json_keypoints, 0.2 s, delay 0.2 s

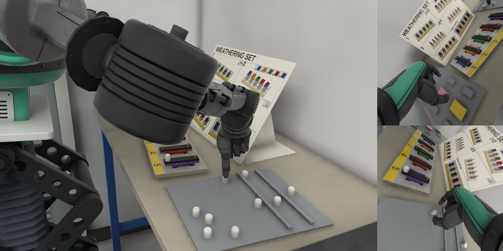R 432 -168 45, 0 -1 -100, 48 88 -1, 23, tips 15 21 124, 15 73 125, 6 44 74, -10 40 66, -21 39 60. L 371 386 155, 0 0 -100, -86 50 0, 35, tips 15 -12 124, 15 -81 126, 7 -43 74, -10 -40 66, -21 -39 60. Base. Camera 65 -768 413, 39 85 -35, 91 -41 0
{"right": {"points": [431.4, -167.5, 165.3, 421.5, -187.0, 45.4, 441.9, -149.6, 45.2], "thumb": [14.6, 21.1, 124.2], "index": [14.9, 73.4, 125.1], "middle": [6.4, 44.0, 74.2], "ring": [-10.1, 40.2, 66.0], "little": [-21.1, 38.9, 59.8]}, "left": {"points": [370.7, 385.7, 275.2, 347.1, 399.6, 155.2, 394.7, 371.8, 155.2], "thumb": [14.9, -12.2, 124.3], "index": [15.4, -81.2, 125.7], "middle": [6.6, -43.3, 73.9], "ring": [-9.8, -40.4, 65.8], "little": [-21.4, -38.9, 59.6]}, "base": [0.0, 0.0, 0.000]}

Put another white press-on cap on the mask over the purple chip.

{"right": {"points": [430.6, -167.9, 143.1, 423.3, -182.3, 23.1, 439.1, -153.5, 23.1], "thumb": [14.7, 27.7, 124.2], "index": [15.0, 66.5, 125.1], "middle": [6.3, 44.0, 74.2], "ring": [-10.2, 40.4, 65.9], "little": [-21.6, 39.2, 58.9]}, "left": {"points": [370.7, 385.7, 275.2, 347.0, 399.7, 155.1, 394.8, 371.8, 155.2], "thumb": [15.1, -11.8, 124.3], "middle": [6.6, -43.3, 74.0], "ring": [-9.9, -39.9, 65.2], "little": [-21.2, -38.9, 59.6]}, "base": [-0.1, 0.0, 0.000]}
